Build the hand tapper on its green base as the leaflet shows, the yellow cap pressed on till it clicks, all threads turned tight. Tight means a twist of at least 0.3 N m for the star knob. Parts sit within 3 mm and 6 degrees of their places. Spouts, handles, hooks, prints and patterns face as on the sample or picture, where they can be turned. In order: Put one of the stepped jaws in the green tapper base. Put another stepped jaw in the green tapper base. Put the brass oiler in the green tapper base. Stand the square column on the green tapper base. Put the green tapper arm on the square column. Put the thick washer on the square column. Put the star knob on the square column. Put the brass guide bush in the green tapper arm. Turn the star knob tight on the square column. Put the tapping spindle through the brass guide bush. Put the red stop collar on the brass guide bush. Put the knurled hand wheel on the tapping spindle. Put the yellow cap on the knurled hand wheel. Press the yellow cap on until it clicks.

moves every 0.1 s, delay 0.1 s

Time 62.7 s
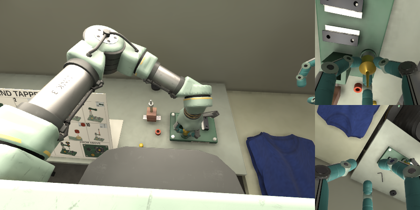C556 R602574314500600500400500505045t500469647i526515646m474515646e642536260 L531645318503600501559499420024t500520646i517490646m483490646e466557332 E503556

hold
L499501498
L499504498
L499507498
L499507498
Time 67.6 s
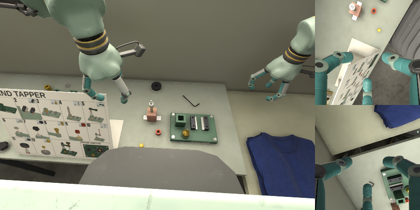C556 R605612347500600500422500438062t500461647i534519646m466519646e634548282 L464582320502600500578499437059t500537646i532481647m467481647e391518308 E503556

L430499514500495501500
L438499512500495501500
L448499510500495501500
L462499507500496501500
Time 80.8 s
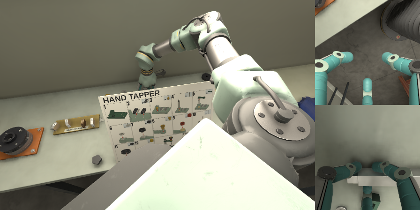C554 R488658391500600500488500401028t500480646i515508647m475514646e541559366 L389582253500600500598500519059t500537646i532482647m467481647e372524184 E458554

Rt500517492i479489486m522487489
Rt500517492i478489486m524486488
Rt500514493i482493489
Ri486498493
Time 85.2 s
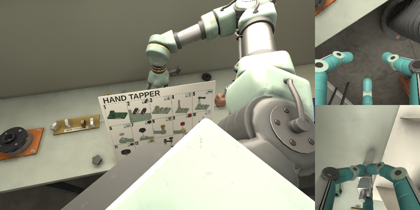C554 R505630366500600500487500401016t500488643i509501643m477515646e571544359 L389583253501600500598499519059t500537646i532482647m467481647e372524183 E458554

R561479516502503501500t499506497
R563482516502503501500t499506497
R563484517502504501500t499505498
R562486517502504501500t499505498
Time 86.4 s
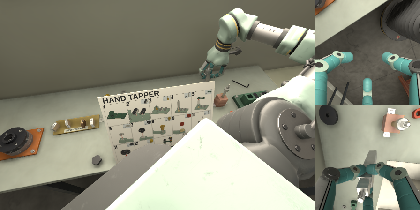C554 R567618385496600506475505403016t500488643i509501642m477515646e613557326 L389583253500600500598500519059t500537646i532482647m467481647e371524184 E458554

R563486515502504501500t499505497e511504483
R563486513502504500500t499504498i482504492e509504485
R564486508502504500500t499504498e509504484
R564487501502504501500t499504498m525484485
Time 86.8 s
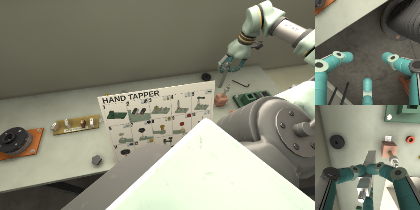C554 R588615390496600508471506405016t500488643i509501643m477515646e617558320 L389583253500600500598500519059t500537646i532482647m467481647e371524184 E458554

R564488491501504501500t499504498
R560491479501504501500t499504498i482505492
R555493466502504501500t499504498e517505461
R547496460502503501500t499504498e516509457
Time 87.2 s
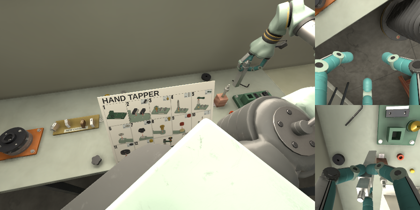C554 R609613386495599510466507406016t500488644i508501643m477515646e622559310 L389583253500600500598500519059t500537646i532482647m467481647e371524184 E458554

R539499460502503501500t499504498e514508458
R527501469501503501500t499504498
R517504479501503501500t499504498
R508504489t499504498i482505491 L499500499
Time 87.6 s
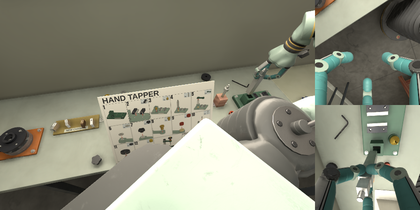C554 R620614376494599512463509408016t500488644i508501643m477515646e625561298 L388583253500600500598500519059t500537646i532482647m467481647e371524185 E458554

Rt499504498
Rt499504498
Rt499504498
Rt499504498m526485485
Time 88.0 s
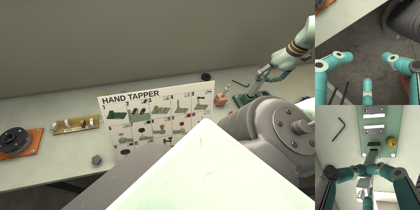C554 R621616374494599512462509408016t500488644i508501643m477515646e626562297 L388583253500600500598500519059t500537646i532482647m467481647e371524184 E458554

Rt499504498
Rt499504498
R500496498t499504498
R500496498t499504498
Rt499504498
R499495497t499504498
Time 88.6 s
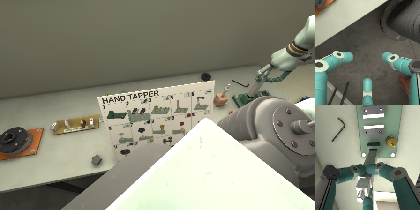C554 R621616374494599512462509408016t500488644i508501643m477515646e626562297 L388583253500600500598500519059t500537646i532482647m467481647e371524184 E458554

Rt499504498
Rt499504498
Rt499504498
R500496498t499504498
R500496498501501500500t499504498
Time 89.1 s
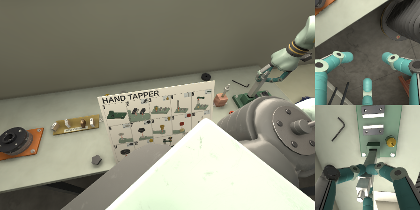C554 R621616374494599512462509408016t500488644i508501643m477515646e626562296 L388583253500600500598500519059t500537646i532482647m467481647e371524184 E458554

R501497495504502500500t499504498
R502498493506503500500t499504498
R502497492506503500500t499504498
Rt499504498
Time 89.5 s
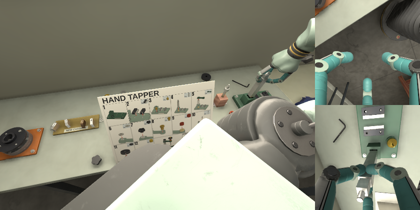C554 R621616373494598517459513410016t500488644i508501643m477515646e626564292 L388583253500600500598500519059t500537646i532482647m467481647e371524184 E458554

Rt499504498
R500496499t499504498
R500496499500500501500t499504498
Rt499504498
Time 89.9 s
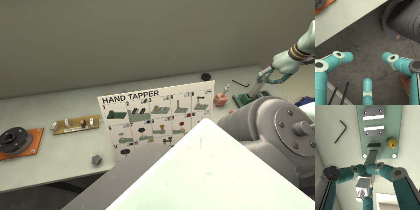C554 R622616373495598518459514410016t500488644i508501643m477515646e626565292 L388583253500600500598500519059t500537646i532482647m467481647e371524184 E458554

Rt499504498
Rt499504498
Rt499504498m526484484
Rt499504498
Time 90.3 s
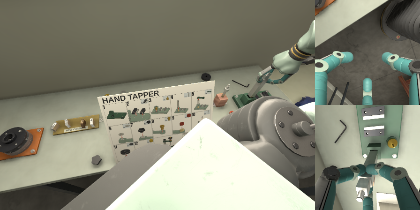C554 R621616373494598518459514410016t500488644i508501643m477515646e626565292 L388583253500600500598500519059t500537646i532482647m467481647e371524184 E458554

Rt499504498
R499496498t499504498
Rt499504498
Rt499504498
Rt499504498
Rt499504498
Rt499504498
R500496498501500500500t499504498
R500497498502500500500t499504498
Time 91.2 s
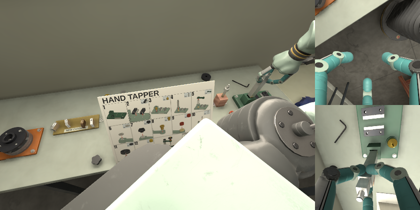C554 R621616373494598518459514410016t500488644i508501643m477515646e626565292 L388583253500600500598500519059t500537646i532482647m467481647e371524184 E458554

Rt499504498
R500498497t499504498
R500498498t499504498
R500499498t499504498
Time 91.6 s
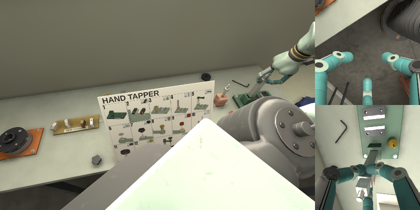C554 R621617373494598520459516410016t500488644i508501643m477515646e626566291 L388583253500600500598500519059t500537646i532482647m467481647e371524184 E458554

R499500498t499504498
R499502498t499504498
R499501498t499504498
R500499498t499504498
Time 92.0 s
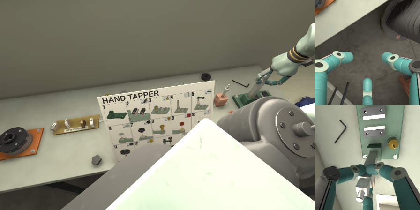C554 R621618373494598520459516410016t500488644i508501643m477515646e626567291 L388583253500600500598500519059t500537646i532482647m467481647e371524184 E458554

Rt499504498
Rt499504498
Rt499504498
Rt499504498
R500496498t499504498
R500498498t499504498
R500501498t499504498
R500506498t499504498
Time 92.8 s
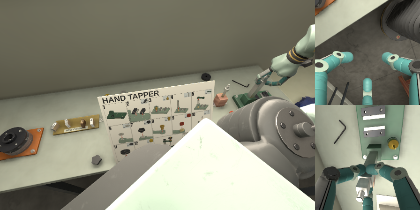C554 R622619373494598520459516410016t500488644i508501643m477515646e626567291 L388583253500600500598500519059t500537646i532482647m467481647e371524184 E458554

R499510498t499504498e498510499
R500514498t499504498
R500516498t499504498
R500514498t499504498
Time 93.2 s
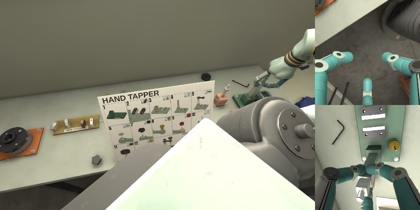C554 R621624373494598520459516410016t500488644i508501643m477515646e626570291 L388583253500600500598500519059t500537646i532482647m467481647e371524184 E458554

R500511498t499504498
R500507498t499504498m526484484
R500506498t499503499i488500494m520487490
Rt500501499i495501498m507495497
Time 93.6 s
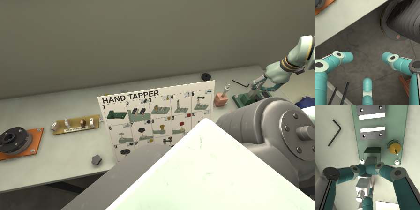C554 R621629373494598520459516410016t500488644i508501643m477515646e625572290 L388583253500600500598500519059t500537646i532482647m467481647e371524184 E458554

Rt500499500i501500500m499500500
Rt500498500i502502500m498501500
Rt500496500i503502500m498501500
Rt500495500i504503500m497502500
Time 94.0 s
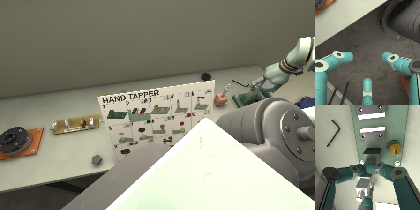C554 R622629373494598520459516410020t500486644i510501643m474516646e625573291 L388583253500600500598500519059t500537646i532482647m467481647e371524185 E458554

Rt500484502i518513503m489506500
Rt500481502i520515503m488506500
Rt500484502i516513503m492503500
Ri509507501m499500500
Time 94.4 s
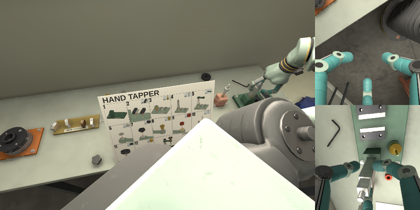C554 R622629373494598520459516410052t500469646i526513645m464521646e625572291 L389583253500600500598500519059t500537646i532482647m467481647e371524185 E458554

Rt500496501m503498500
Ri502502500m505497500
hold
Ri500501501
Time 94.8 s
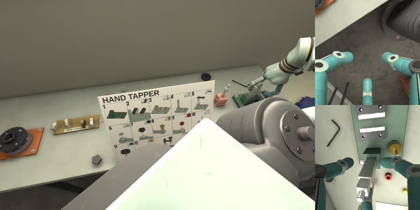C554 R622629373494598520459516410058t500463647i532518646m466520646e625572291 L389583253500600500598500519059t500537646i532482647m467481647e371524185 E458554

hold
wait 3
R500499500
hold
hold
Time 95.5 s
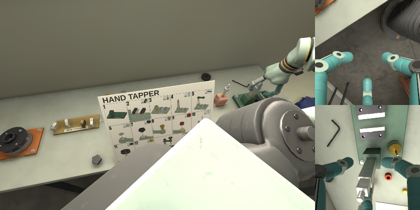C554 R622629373494598520459516410058t500463647i532518647m468519646e625572291 L389583253500600500598500519059t500537646i532482647m467481647e371524185 E458554

hold
hold
R500487498
R499474498
R492458499e504481501
